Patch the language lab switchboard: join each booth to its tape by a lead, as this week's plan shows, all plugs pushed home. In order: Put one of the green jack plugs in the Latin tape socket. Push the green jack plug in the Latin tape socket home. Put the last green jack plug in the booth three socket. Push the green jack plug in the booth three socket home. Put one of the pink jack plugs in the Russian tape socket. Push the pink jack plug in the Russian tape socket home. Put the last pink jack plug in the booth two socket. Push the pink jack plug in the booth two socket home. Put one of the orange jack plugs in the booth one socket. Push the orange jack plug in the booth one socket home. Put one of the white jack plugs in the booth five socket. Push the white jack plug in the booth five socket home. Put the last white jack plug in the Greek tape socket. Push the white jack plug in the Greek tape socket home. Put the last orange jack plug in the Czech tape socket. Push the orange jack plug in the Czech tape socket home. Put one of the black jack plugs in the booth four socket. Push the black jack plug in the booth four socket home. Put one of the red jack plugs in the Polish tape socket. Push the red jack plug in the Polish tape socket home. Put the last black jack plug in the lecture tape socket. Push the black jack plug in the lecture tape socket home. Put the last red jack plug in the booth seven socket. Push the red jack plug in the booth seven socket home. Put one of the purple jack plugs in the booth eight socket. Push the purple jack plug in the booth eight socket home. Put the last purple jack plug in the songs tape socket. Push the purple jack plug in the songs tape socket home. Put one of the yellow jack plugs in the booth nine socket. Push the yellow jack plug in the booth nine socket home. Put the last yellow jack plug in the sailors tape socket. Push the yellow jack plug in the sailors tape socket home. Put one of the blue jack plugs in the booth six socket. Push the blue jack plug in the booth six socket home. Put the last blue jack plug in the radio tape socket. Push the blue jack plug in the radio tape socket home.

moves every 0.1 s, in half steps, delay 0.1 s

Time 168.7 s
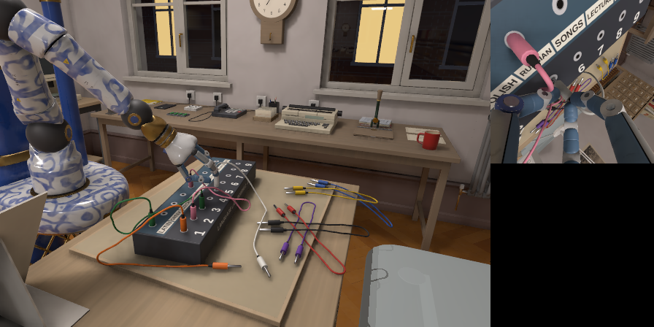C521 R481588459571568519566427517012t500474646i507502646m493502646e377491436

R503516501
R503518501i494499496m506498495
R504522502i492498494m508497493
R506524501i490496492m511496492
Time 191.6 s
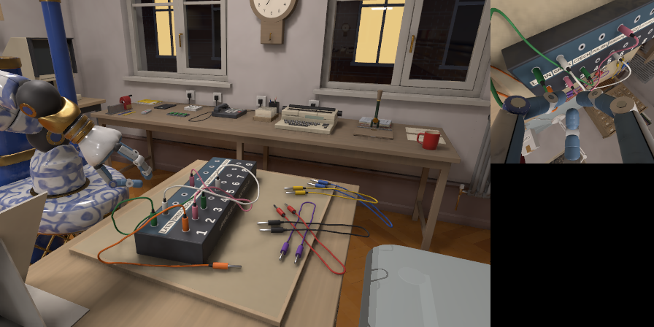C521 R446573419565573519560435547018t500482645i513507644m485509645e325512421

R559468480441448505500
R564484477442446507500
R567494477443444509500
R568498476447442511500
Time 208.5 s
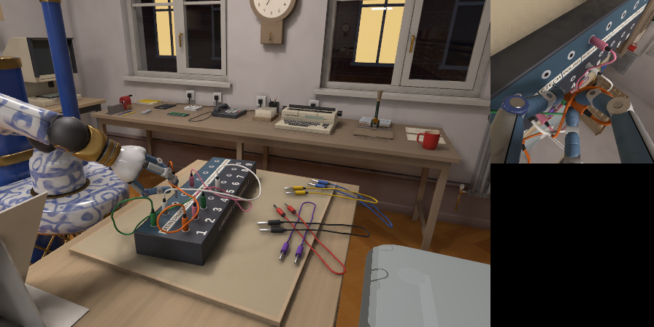C521 R456585437573559536552419527017t500479647i513506646m488507646e335518410

R500506500506500506500
R500512500509500511500
R501514497509500511500
R499514498508500509500
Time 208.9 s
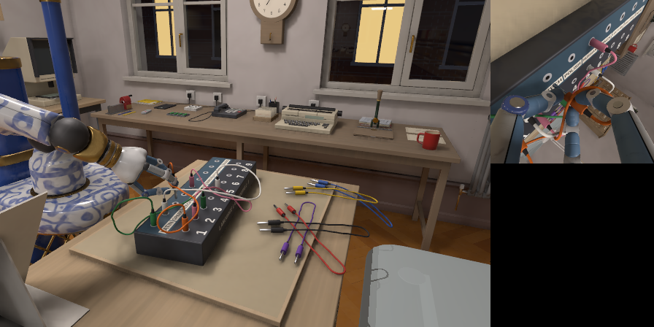C521 R456587437570560538555420524017t500479647i513506646m488507646e337518409

R498512501504500507500
R500508500
R500506500
R500506500
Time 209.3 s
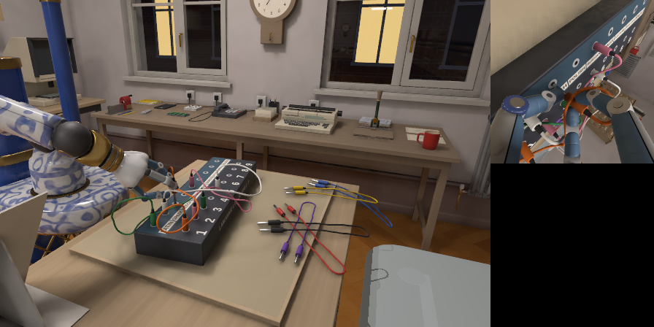C521 R456589437567562541559422521017t500479647i513506646m488507646e339518408

R500506500
R500506500
hold
hold
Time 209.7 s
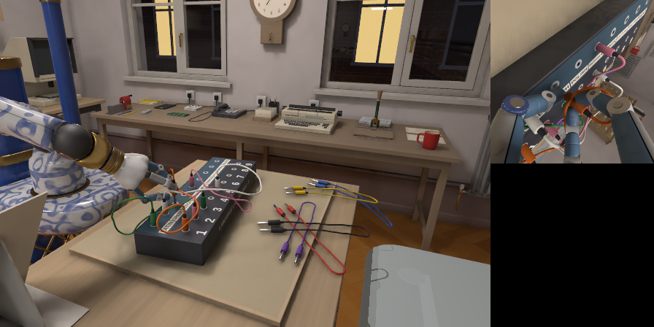C521 R456591437567562540559422521017t500479647i513506646m488507646e339519408

hold
R500502500500500507500
R500506500497500514500
R500510500
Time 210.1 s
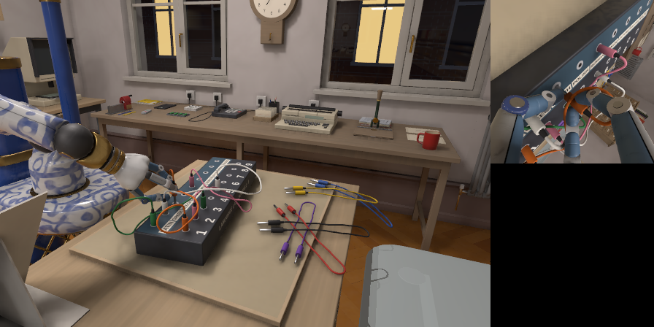C521 R455592437564566540563425521017t500479647i513506646m488507646e342516409

R498512501
R498512501
R500514500
hold
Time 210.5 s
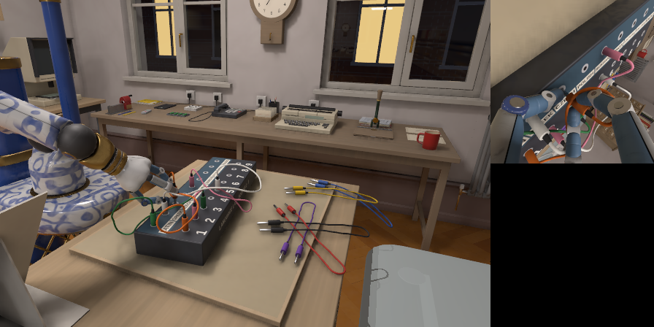C521 R455593437564566540564426522018t500479647i513507646m488510647e343516409

hold
hold
hold
Rt500494500i510506500m490506500
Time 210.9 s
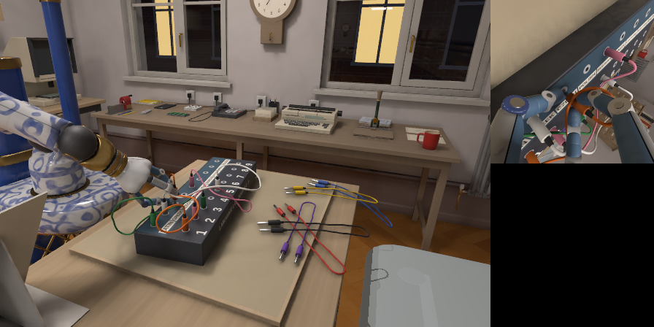C521 R455594437563566540564426522018t500479647i513507646m488510647e343516408

Ri509505498m491505498
Ri509505498m491505498
Rt500495501i506503500m494502500
Rt500493502i502500502m498500502
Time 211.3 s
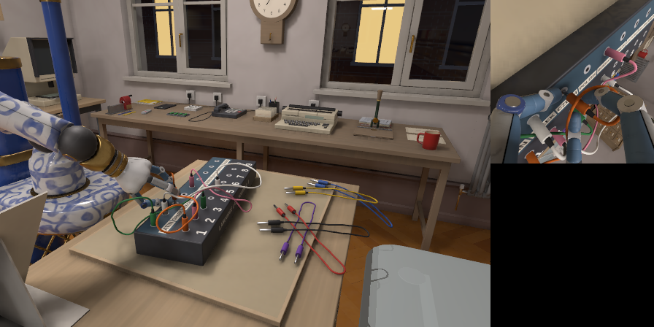C521 R455594437563566540564426522031t500476646i519512644m481515644e343516408

Rt500491502i500499502m500499502
Rt500489502m501498501
Rt500488503i499499501
Rt500488503m501499500
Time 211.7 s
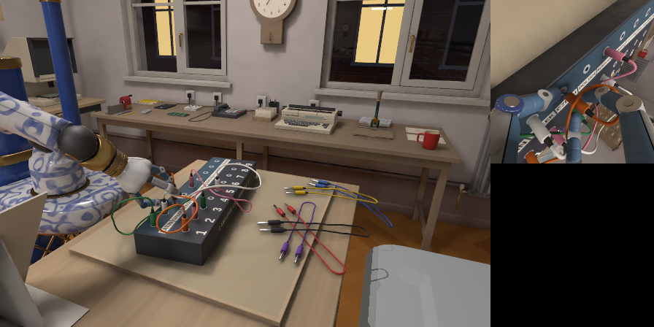C521 R456594437564566540564426522032t500474646i520511647m481514646e343516408

Rt500487503
Rt500487504
hold
R500502500
R501492502494498499500
R504480502488496496500t500488503
R504472502485494496500t500493501
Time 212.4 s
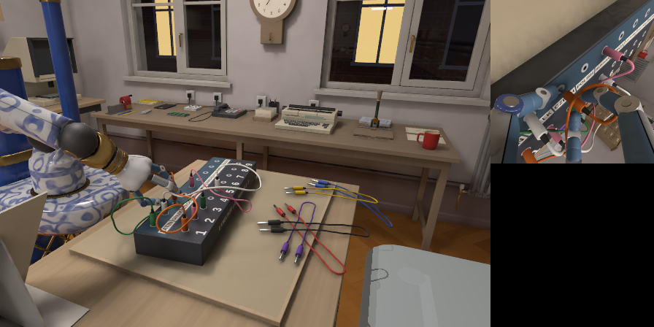C521 R456592437564567538562426526037t500466649i519511647m481514646e343513410

R504470502487494494500t500502499
R503480501491496497500t500508498m500499501
Rt500508498m499498500
Rm499498500
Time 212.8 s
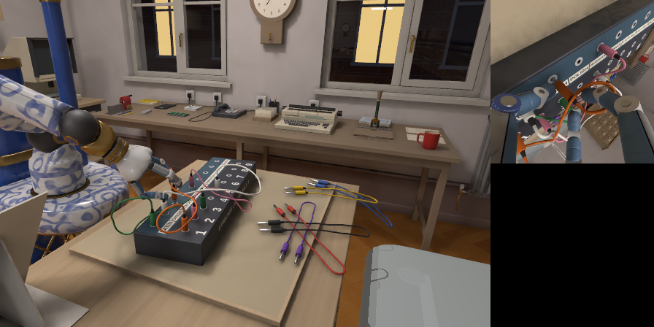C521 R456588437564568535560427533034t500470648i519511647m481513647e342510413

Rt500503499
Ri491495500m507495500
Ri489494500m510493500
Ri489494498m511493499
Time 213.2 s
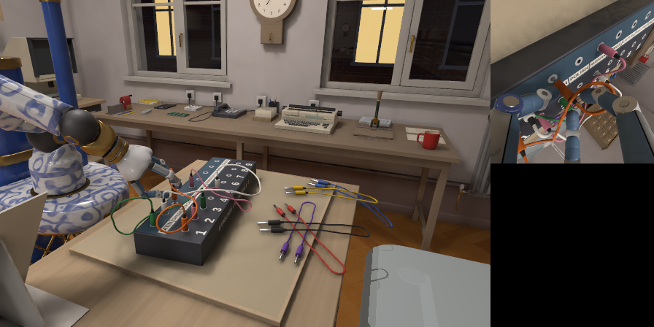C521 R456588437564568535560427533024t500473647i513508647m485509647e342510413

Ri490494497m511493497
hold
Ri490495496m510495496
Ri486494493m514494493
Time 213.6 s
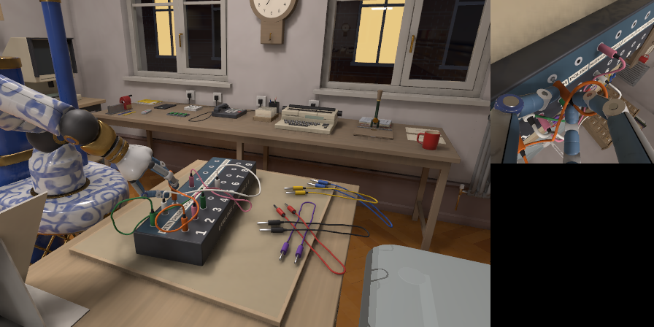C521 R456588438564568535560427533015t500473647i509504646m491504646e342510413

Ri483493491m517493491
Ri481494489m519494489
R500502500i479495487m520494488
Ri478496487m521495487
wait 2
R498506501
